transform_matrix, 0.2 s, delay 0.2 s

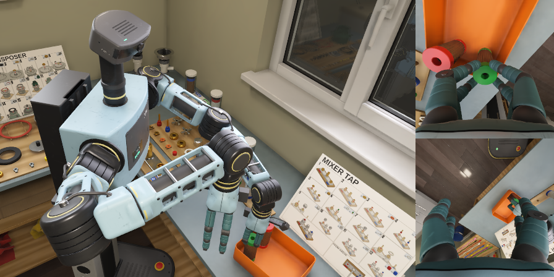R 401 -268 401, 0 0 -100, 0 100 0, 112, tips 19 -66 131, 19 66 131, -19 66 131, -19 -66 131. L 517 -81 116, 0 0 -100, -27 -96 0, 13, tips 19 15 128, 19 -14 129, -19 -21 130, -19 22 131. Base. Camera 412 -782 1061, -9 77 -63, 98 17 8
right matrix: -1.000 0.000 -0.002 0.401 0.000 1.000 0.002 -0.268 0.002 0.002 -1.000 0.401; gripper: 0.112; thumb: 0.019 -0.066 0.131; index: 0.019 0.066 0.131; middle: -0.019 0.066 0.131; ring: -0.019 -0.066 0.131
left matrix: 0.963 -0.269 -0.001 0.517 -0.269 -0.963 0.000 -0.081 -0.001 0.000 -1.000 0.116; gripper: 0.013; thumb: 0.019 0.015 0.128; index: 0.019 -0.014 0.129; middle: -0.019 -0.021 0.130; ring: -0.019 0.022 0.131
base: 0.000 0.000 0.000

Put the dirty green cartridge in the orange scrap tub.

left matrix: 0.963 -0.269 -0.001 0.515 -0.269 -0.963 0.000 -0.077 -0.001 0.000 -1.000 0.149; gripper: 0.045; thumb: 0.019 0.029 0.131; index: 0.019 -0.030 0.130; middle: -0.019 -0.029 0.131; ring: -0.019 0.029 0.131
